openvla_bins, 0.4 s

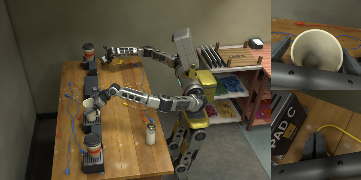R -267 -220 2389, -47 33 82, 69 -44 57, 3. L -282 100 1727, -79 48 38, 0 -62 79, 106. Base. Camera 2411, 0 -79 -61

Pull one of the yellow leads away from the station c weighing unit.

134 114 118 133 124 132 14 138 110 114 128 128 128 246 128 128 128
